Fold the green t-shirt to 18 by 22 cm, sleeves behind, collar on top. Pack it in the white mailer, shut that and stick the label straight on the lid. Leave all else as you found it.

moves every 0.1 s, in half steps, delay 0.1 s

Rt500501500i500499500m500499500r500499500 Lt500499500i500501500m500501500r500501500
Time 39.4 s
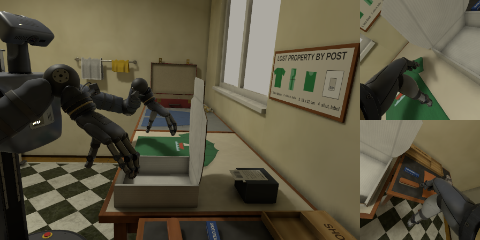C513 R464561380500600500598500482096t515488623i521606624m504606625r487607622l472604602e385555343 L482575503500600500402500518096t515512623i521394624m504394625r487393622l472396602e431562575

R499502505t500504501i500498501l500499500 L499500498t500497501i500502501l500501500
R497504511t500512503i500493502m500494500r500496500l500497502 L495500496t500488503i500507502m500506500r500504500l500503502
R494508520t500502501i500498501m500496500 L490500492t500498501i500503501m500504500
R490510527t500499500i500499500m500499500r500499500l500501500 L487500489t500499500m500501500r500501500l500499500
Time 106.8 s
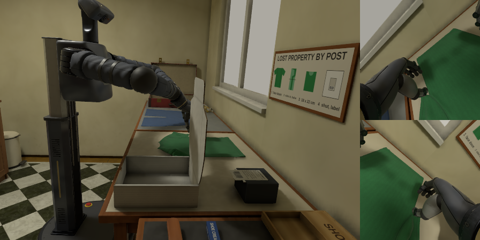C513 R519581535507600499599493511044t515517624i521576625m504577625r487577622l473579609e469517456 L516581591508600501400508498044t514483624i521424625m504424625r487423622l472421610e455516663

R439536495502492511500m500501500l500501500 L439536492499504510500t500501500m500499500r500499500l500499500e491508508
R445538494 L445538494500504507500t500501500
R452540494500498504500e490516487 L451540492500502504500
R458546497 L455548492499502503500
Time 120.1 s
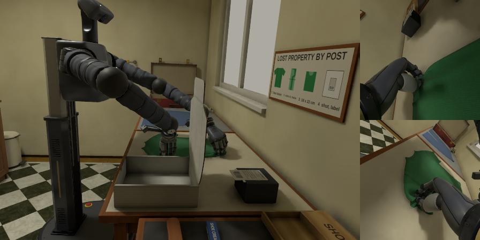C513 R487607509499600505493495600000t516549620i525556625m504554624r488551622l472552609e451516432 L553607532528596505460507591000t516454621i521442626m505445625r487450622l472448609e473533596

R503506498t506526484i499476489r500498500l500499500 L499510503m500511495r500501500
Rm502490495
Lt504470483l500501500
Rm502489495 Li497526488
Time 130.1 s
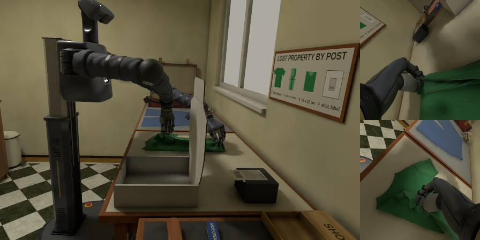C513 R483591553500598478502522598000t515549621i522557626m505555626r488549622l472551609e475508467 L553598544530594486468523592000t514454622i523445627m503445626r487453622l472451609e472536617

R502480476509498499500 L500490496505500501500
R502480476507498500500e487488466 L499492494507498503500
R501482474508498502500 L500492493508498502500
R501484471508498502500 L500492493507500500500
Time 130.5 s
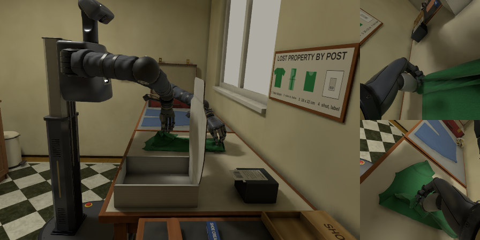C513 R483586548500599485501515599000t515549621i522557626m505555626r488549622l472551609e471506457 L554596543529595492467518593000t514454622i523445627m503445626r487453622l472451609e474532615

R502486468507498500500 L500494493507500500500
R504486467507498500500 L500492493505498501500
R503488470507498500500 L500494493505498501500
R502492473507498500500 L500494493505498501500
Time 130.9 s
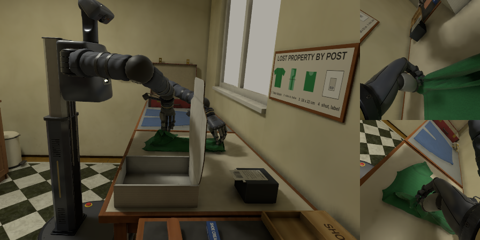C513 R484583541500600491499509600000t515549621i522557626m505555626r488549622l472551609e466506448 L554595542528596497466513593000t514454622i523445627m503445626r487453622l472451609e475529613

R502494480 L501496495504500500500
R501496486503498501500 L501498497503500501500
hold
hold
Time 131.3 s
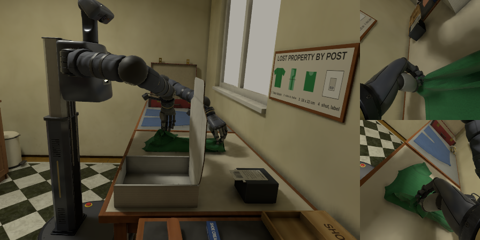C513 R484581538500600495498505600000t515549621i522557626m505555626r488549622l472551609e463507445 L554594540528596499466510593000t514454622i523445627m503445626r487453622l472451609e475528611

R500500500
hold
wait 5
R499502503 L499502498
R500504507497502499500 L500504496499500498500
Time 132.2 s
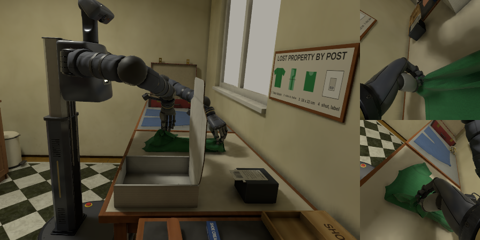C513 R484581537500600495498505600000t515549621i522557626m505555626r488549622l472551609e463507445 L554594540527596499466510593000t514454622i523445627m503445626r487453622l472451609e475528611

R498508513 L499508491498500497500
R499510517496502500500 L498512489498500497500
R498512520495502499500 L500514488498500497500
R499514522495502499500e520492533 L502512492495500496500
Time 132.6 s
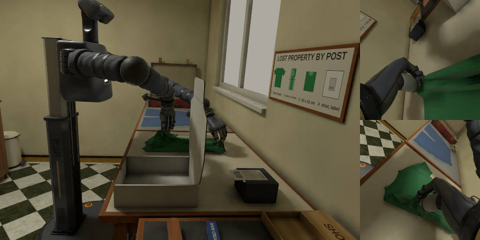C513 R484583540500600492499508600000t515549621i522557626m505555626r488549622l472551609e465507448 L554596539529596498466512593000t514454622i523445627m503445626r487453622l472451609e475530610

R497514523493502500500e520492533 L500510496495500496500
R497514523493502500500 L499510498496500498500
R498516524495502499500 L498508501495500499500
R499516522493502500500 L499506503495500499500
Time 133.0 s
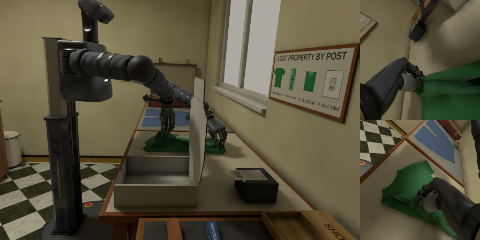C513 R484586544500599487500513599000t515549621i522557626m505555626r488549622l472551609e469507454 L554599537531595496466515593000t514454622i523445627m503445626r487453622l472451609e474532609

R496516521493500500500 L500506507495500499500
R497516523493500500500 L500504507495500499500
R497518523493502500500 L499504510495500499500
R499518522493502500500 L498504508495500499500
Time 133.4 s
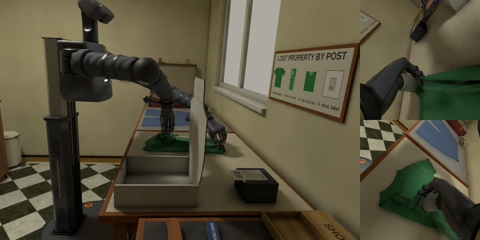C513 R483590550500598481501519598000t515549621i522557626m505555626r488549622l472551609e473508464 L554600538532594491467520592000t514454622i523445627m503445626r487453622l472451609e472536612

R500518519493502500500 L499504510495500499500
R498516520493500500500 L500504512495500499500
R497518518493500500500 L498504513495502499500
R499520517491502501500 L498504513494502501500
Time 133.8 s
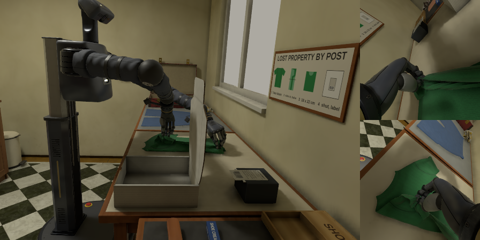C513 R483594553500597476502524597000t515549621i522557626m505555626r488549622l472551609e475509469 L554601540533594488467524591000t514454622i523445627m503445626r487453622l472451609e471538614

R499522517491502501500e509502539 L499504517494502501500
R498522515491502501500 L498504520495502499500
R499518514493502500500 L498504520495502499500
R498516513493500500500 L499502517495502499500
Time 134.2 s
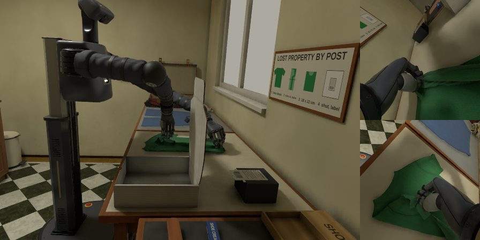C513 R483598556499595470503530595000t515549621i522557626m505555626r488549622l472551609e477510477 L553602544533593483468528591000t514454622i523445626m503445626r487453622l472451609e469541617

R500514507495500499500 L498504513
R500510504 L498502508498500501500
R501504502 L500500504
R498502501498500501500
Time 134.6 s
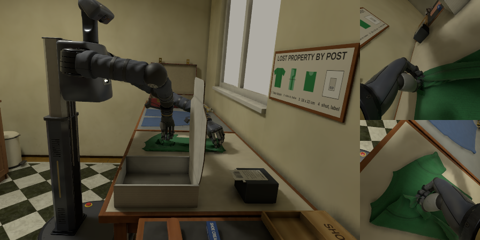C513 R483601558499594466503534594000t515549621i522557626m505555626r488549622l472551609e478512481 L553602547533592480469530590000t514454622i523445626m503445626r487453622l472451609e468543619

hold
hold
R500498500
Rt505526484 Li498514495
R500498500502500499500t503518490i498481492m500492495r500502500l500502500 Lt502493497i498510496m501504497r500497500l500498501
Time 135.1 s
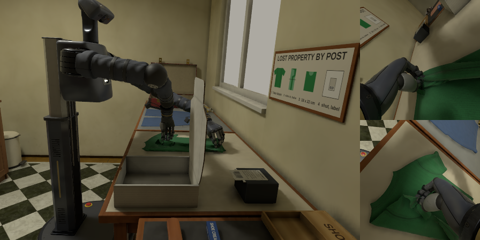C513 R483602558499594465503535594000t515549621i522557626m505555626r488549622l472551609e478512482 L553603547533592480469530590000t514454622i523445626m503445626r487453622l472451609e468543619

R500498500504500500500t501500499i499493497m500499498r500507500l500506500 L500498500503500501500t501503501i498503498m501500499r500492500l499494501
R500498500507500500500t500484503i499504499m500506499r500512500l500512500 L500498500504500502500t501513502i498493499m501494499r500486500l501490500
Rt500485504i498502499m500504500r500508500l500506500 L500498500504502502500t501511503i499497499m501497500r500492500l502494500
R500500500504500500500t500477504i498509499m500511500r500511500l499510500 L501498502504502502500t501516502i499490499m500490500r500489500l500489500
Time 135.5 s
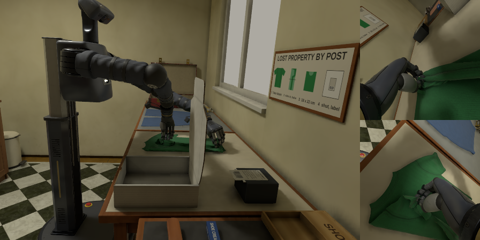C513 R483601559499595468503532595000t515546621i522558626m504557625r488555622l472557609e477512480 L553602547532593481469529590001t514459623i521443626m504443625r487445622l472445610e469542619

R499498503506500499500t500490502i499505501m500505501r500505500l500506500 L501498502504500502500t500506501i500496500m500496500r500495500l500493500
R499498503506500499500t500491500i500509500m500508500r500509500l500509500 L498500501504500502500t500509500i500491500m500491500r500490500l500492500
R498500501505500501500t500498500i500503500m500503500r500504500l501505500 L498500501504500502500t500502499i500498500m500498500r500497500l500495500
R500500500505500501500t500494500i500507500m500508500r500508500l501508500 Lt500508500i500492500m500492500r500492500l500490500
